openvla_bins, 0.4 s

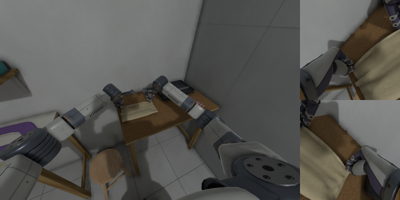R -7 2 772, 0 78 63, -52 -54 66, 0, tips 15 38 125, 22 49 125, 4 48 126, -12 47 121, -28 49 109. L -199 47 717, 1 78 63, 20 62 -76, 0, tips 14 -38 125, 21 -49 125, 3 -47 125, -13 -47 122, -28 -49 109. Camera 520, 0 -77 -63

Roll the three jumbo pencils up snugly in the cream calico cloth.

129 127 123 128 128 128 0 128 128 128 128 128 128 128 128 128 128 128 128 128 128 128 129 127 123 128 128 128 0 128 128 128 128 128 128 128 128 128 128 128 128 128 128 128
